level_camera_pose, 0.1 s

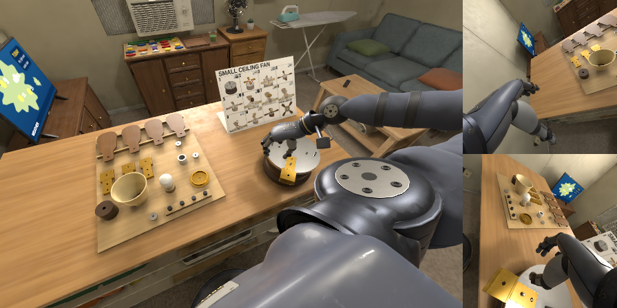R 155 469 389, -2 100 0, -95 -2 30, 44, tips 15 17 124, 24 76 125, 6 76 125, -10 40 66, -21 39 59. L -466 283 -36, 0 100 0, 64 0 -77, 96, tips 15 12 123, 21 -106 124, 4 -106 125, -13 -107 122, -28 -104 102. Base. Head -40 50. Camera 644, 0 77 64, 100 0 0
R539617347498600500405498530044t500500500i500500500m500500500r500500500l500500500 L384571241500600500564500423096t500500500i500500500m500500500r500500500l500500500 B500500500 E500500

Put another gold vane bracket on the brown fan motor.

R539617347499600500405499530044t500499500r500500501l501500501 L383571241 B500500555
